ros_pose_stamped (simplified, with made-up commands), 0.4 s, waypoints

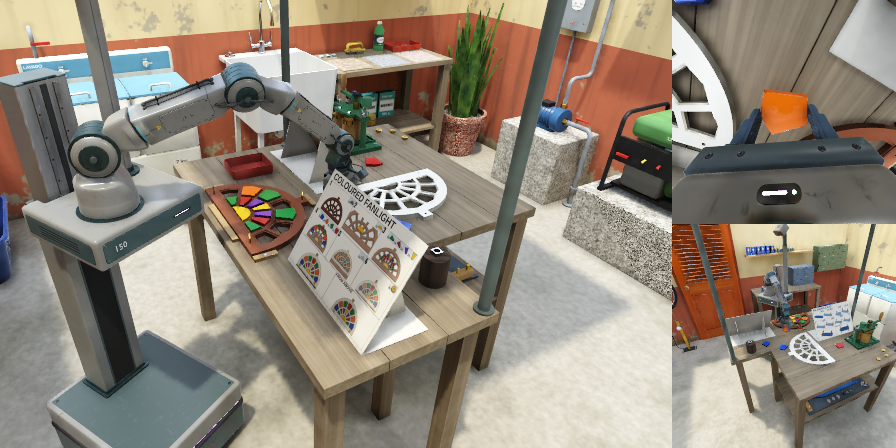R 432 529 71, 1 1 -100, 2 -100 -1, 66. Base. Camera 1133 -665 870, -43 73 -53, 85 52 3
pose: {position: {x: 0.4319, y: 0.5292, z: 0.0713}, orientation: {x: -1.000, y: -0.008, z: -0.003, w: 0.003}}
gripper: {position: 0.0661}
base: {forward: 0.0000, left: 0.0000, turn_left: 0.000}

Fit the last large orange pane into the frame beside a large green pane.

pose: {position: {x: 0.3871, y: 0.4867, z: 0.0896}, orientation: {x: -0.970, y: 0.244, z: 0.000, w: 0.002}}
gripper: {position: 0.0551}
